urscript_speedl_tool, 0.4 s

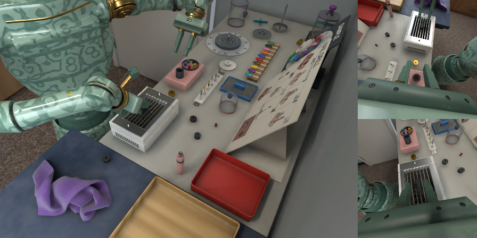R -119 600 603, 36 72 59, 85 0 -53, 32. L 11 549 815, -35 75 -56, -85 0 53, 32. Base. Camera 725, 0 75 66, 100 -1 0

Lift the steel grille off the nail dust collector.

speedl(in_tool([-0.030, -0.001, 0.062, 0.00, 0.00, 0.00]), a=5) # right
rq_move(181) # right
speedl(in_tool([0.000, 0.000, 0.000, 0.00, 0.00, 0.00]), a=5) # left
rq_move(182) # left
set_base([0.000, 0.000, 0.000])
